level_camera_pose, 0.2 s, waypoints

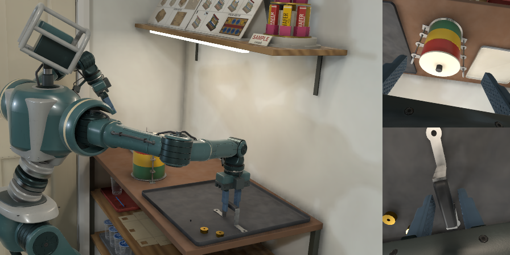R 170 668 1508, 0 100 -2, 87 1 49, 35. L -299 428 1864, 44 88 16, -34 0 94, 110. Base. Camera 725, 1 26 97, 100 -5 0
R543667627500600498587501549035 L425607716544588516466500594110 B500500500

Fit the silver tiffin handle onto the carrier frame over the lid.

R543667627500600499587501549028
